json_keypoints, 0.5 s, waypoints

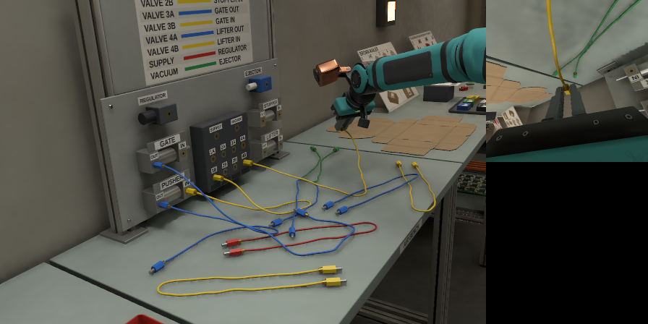R 953 -42 115, 68 -3 -73, 3 100 -1, 14. Camera -236 702 472, 90 -31 -31, -35 -93 -7
{"arm": {"points": [871.3, -38.2, 202.5, 952.7, -58.5, 115.1, 953.7, -24.8, 114.6]}}

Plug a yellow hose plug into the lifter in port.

{"arm": {"points": [905.7, 45.8, 168.6, 980.9, 80.1, 81.0, 970.3, 97.1, 80.9]}}
